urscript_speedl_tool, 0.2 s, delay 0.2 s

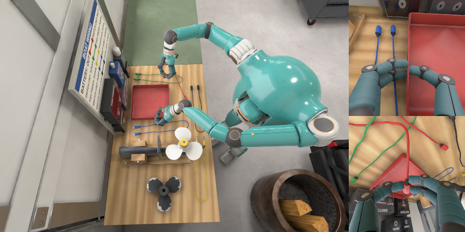R -65 941 677, -15 89 -42, 77 -16 -61, 7, tips 0 -13 129, 12 10 130, -12 12 131. L -124 1040 440, -72 70 -1, -1 0 100, 0, tips 0 10 128, 12 -5 130, -12 -5 130. Base. Camera 1063, -1 92 40, 100 1 0

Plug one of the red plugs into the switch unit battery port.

speedl(in_tool([0.000, 0.000, 0.000, 0.00, 0.00, 0.00]), a=5) # right
rq_move(255) # right
set_thumb([0.000, 0.000, 0.000]) # right
set_index([0.000, 0.000, 0.000]) # right
set_middle([0.000, 0.000, 0.000]) # right
speedl(in_tool([-0.038, 0.045, -0.036, -0.05, -0.01, 0.03]), a=5) # left
rq_move(255) # left
set_thumb([0.000, 0.000, 0.000]) # left
set_index([0.000, 0.000, 0.000]) # left
set_middle([0.000, 0.000, 0.000]) # left
set_base([0.000, 0.000, 0.00])
